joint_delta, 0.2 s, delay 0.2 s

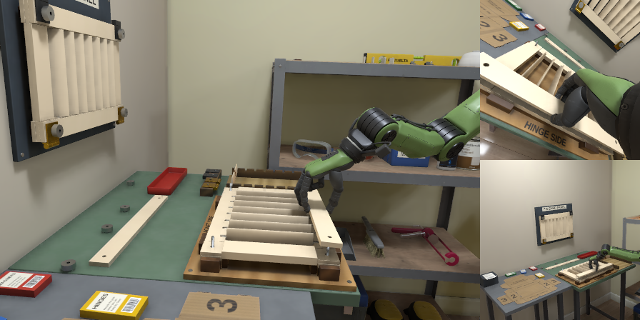R joints 31 32 71 -75 42, 601 -494 72, 3 -6 -100, 61 -79 6, 34, tips 14 18 124, 24 67 126, 6 67 125, -10 44 55. Torso joints 734. Base. Camera 1304 -88 364, -71 -66 -23, -68 73 4

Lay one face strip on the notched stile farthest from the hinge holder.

R496500500505502485t502533490i498483495m499484494r500500500 B500500500
